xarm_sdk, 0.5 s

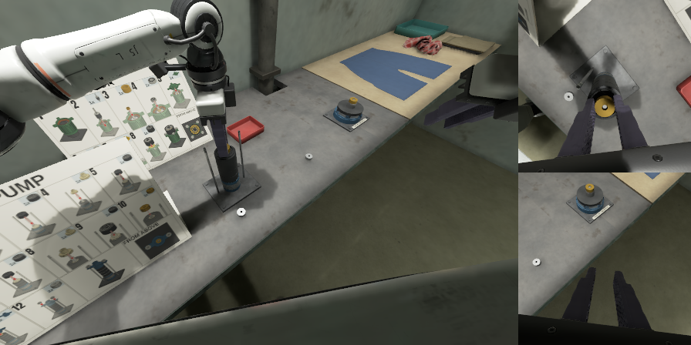R 409 -446 282, 52 -23 -82, -41 -91 -1, 28. L 503 24 185, 0 0 -100, 100 -3 0, 29. Base. Camera 144 -12 528, 60 -10 -79, -16 -99 0
right.set_servo_cartesian([408.9, -445.8, 282.0, -179.6, -34.9, -24.3])
right.set_gripper_position(187)
left.set_servo_cartesian([503.0, 24.2, 185.4, -179.9, -0.1, 88.6])
left.set_gripper_position(191)
base.move(0.0, 0.0, 0.0)

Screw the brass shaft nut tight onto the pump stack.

right.set_servo_cartesian([409.1, -445.9, 281.9, -179.6, -34.9, -24.3])
left.set_servo_cartesian([503.3, 24.2, 185.3, -180.1, 0.0, 25.4])
left.set_gripper_position(0)
